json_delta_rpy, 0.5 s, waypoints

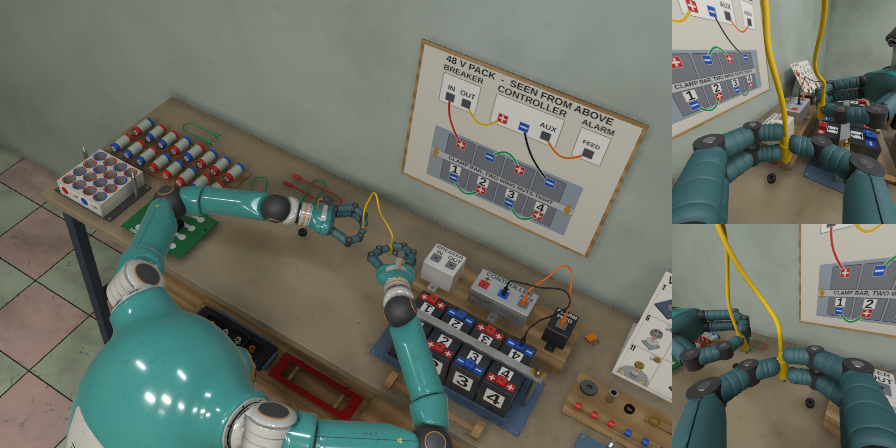R 616 -42 250, 65 73 -19, 74 -67 -2, 3, tips 0 -12 131, 12 7 131, -12 10 132. L 614 42 248, 66 -73 -17, -75 -65 -10, 3, tips 0 12 128, 12 -7 130, -12 -8 130. Base. Camera -347 -782 1603, 49 48 -73, 74 -68 5

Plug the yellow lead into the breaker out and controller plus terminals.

{"right": {"position": {"x": 0.0, "y": -0.1, "z": 0.2}, "rotation": {"roll": -0.1, "pitch": 0.0, "yaw": 0.0}, "grip": 0.00, "thumb": {"thumb_x": 0.0, "thumb_y": 24.9, "thumb_z": -21.2}, "index": {"index_x": 0.0, "index_y": -19.7, "index_z": -15.0}, "middle": {"middle_x": 0.0, "middle_y": -23.1, "middle_z": -16.0}}, "left": {"position": {"x": 0.3, "y": 0.0, "z": -0.2}, "rotation": {"roll": -0.1, "pitch": 0.0, "yaw": 0.0}, "grip": 0.00, "thumb": {"thumb_x": 0.0, "thumb_y": -22.1, "thumb_z": -17.8}, "index": {"index_x": 0.0, "index_y": 18.8, "index_z": -13.2}, "middle": {"middle_x": 0.0, "middle_y": 19.6, "middle_z": -13.7}}, "base": {"forward": 4.3, "left": 5.9, "turn_left": -2.1}}
